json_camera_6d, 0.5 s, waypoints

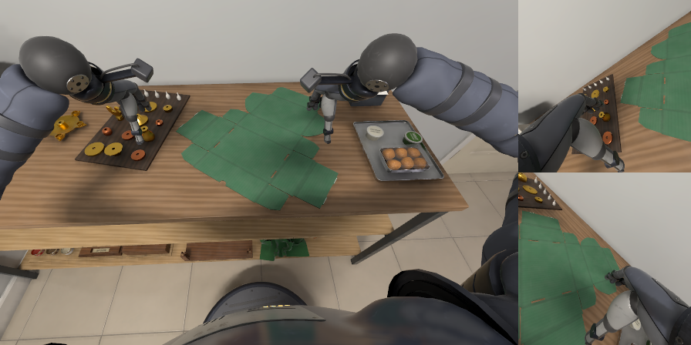R 148 -126 519, 0 57 82, -17 -81 56, 96, tips 15 -12 123, 21 106 124, 4 106 125, -13 107 122, -28 104 102. L -284 -124 517, 0 57 82, 18 81 -56, 96, tips 15 12 123, 21 -106 124, 4 -106 125, -13 -107 122, -28 -104 102. Base. Head -10 55. Camera 1325, 0 -57 -82
{"right": {"position": [0.148, -0.126, 0.519], "rotation": [-0.985, 0.145, -0.098, -0.175, -0.808, 0.562], "gripper": 0.096, "thumb": [0.015, -0.012, 0.123], "index": [0.021, 0.106, 0.124], "middle": [0.004, 0.106, 0.125], "ring": [-0.013, 0.107, 0.122], "little": [-0.028, 0.104, 0.102]}, "left": {"position": [-0.284, -0.124, 0.517], "rotation": [0.984, -0.147, 0.099, 0.177, 0.808, -0.562], "gripper": 0.096, "thumb": [0.015, 0.012, 0.123], "index": [0.021, -0.106, 0.124], "middle": [0.004, -0.106, 0.125], "ring": [-0.013, -0.107, 0.122], "little": [-0.028, -0.104, 0.102]}, "base": [0.000, 0.000, 0.000], "head": [-0.174, 0.961]}

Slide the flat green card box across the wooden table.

{"right": {"position": [0.146, -0.126, 0.519], "rotation": [-0.985, 0.145, -0.097, -0.175, -0.808, 0.562], "gripper": 0.096, "thumb": [0.015, -0.012, 0.123], "index": [0.021, 0.106, 0.124], "middle": [0.004, 0.106, 0.125], "ring": [-0.013, 0.107, 0.122], "little": [-0.028, 0.104, 0.102]}, "left": {"position": [-0.285, -0.123, 0.516], "rotation": [0.984, -0.147, 0.098, 0.177, 0.808, -0.561], "gripper": 0.096, "thumb": [0.015, 0.012, 0.123], "index": [0.021, -0.106, 0.124], "middle": [0.004, -0.106, 0.125], "ring": [-0.013, -0.107, 0.122], "little": [-0.028, -0.104, 0.102]}, "base": [0.000, 0.000, -0.111], "head": [-0.174, 0.961]}
